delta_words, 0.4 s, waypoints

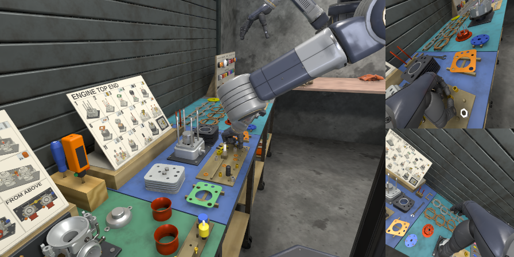R 297 -11 1130, 0 100 0, -91 0 41, 96, tips 15 -12 123, 21 106 124, 4 106 125, -13 107 122, -28 104 102. L 182 455 884, 16 98 8, 43 0 -90, 1, tips 18 -35 106, 18 -57 108, 6 -44 68, -10 -40 60, -21 -40 55. Base. Camera 457, -1 37 93, 100 4 0

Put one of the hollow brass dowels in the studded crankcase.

R left 1 up 1 tipaway 0 L up 40 ccw 1 close 1t500492497i501507496m500500496r500499497l500499497 B500500500
